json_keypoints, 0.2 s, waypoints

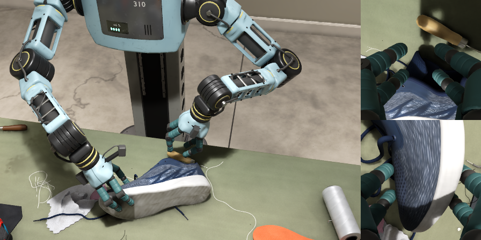R 567 82 70, 2 50 -87, 87 41 26, 64, tips 19 -38 131, 19 42 130, -19 35 131, -19 -40 131. L 386 197 84, 8 -41 -91, -10 90 -42, 30, tips 19 23 131, 19 -23 131, -19 -23 131, -19 23 131. Camera 1155 374 967, -69 -15 -70, -20 98 -2
{"right": {"points": [564.4, 21.9, 174.1, 530.5, 64.6, 59.3, 603.8, 99.2, 81.2], "thumb": [18.6, -38.1, 131.3], "index": [18.6, 42.1, 130.5], "middle": [-18.6, 34.6, 131.3], "ring": [-18.6, -39.9, 131.3]}, "left": {"points": [375.9, 247.0, 192.4, 383.2, 219.8, 73.1, 388.1, 174.9, 94.1], "thumb": [18.6, 23.0, 131.3], "index": [18.6, -23.1, 131.0], "middle": [-18.6, -23.1, 131.0], "ring": [-18.6, 23.1, 131.1]}}

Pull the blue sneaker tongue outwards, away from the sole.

{"right": {"points": [564.2, 21.8, 174.4, 530.6, 64.8, 59.7, 603.3, 99.1, 81.5], "thumb": [18.6, -38.6, 131.3], "index": [18.6, 41.2, 131.6], "middle": [-18.6, 29.6, 131.3], "ring": [-18.6, -40.3, 131.3]}, "left": {"points": [375.2, 246.5, 189.8, 383.3, 219.4, 70.5, 388.1, 174.6, 91.4], "thumb": [18.6, 23.4, 130.6], "index": [18.6, -23.2, 131.7], "middle": [-18.6, -23.2, 131.7], "ring": [-18.6, 23.2, 131.7]}}
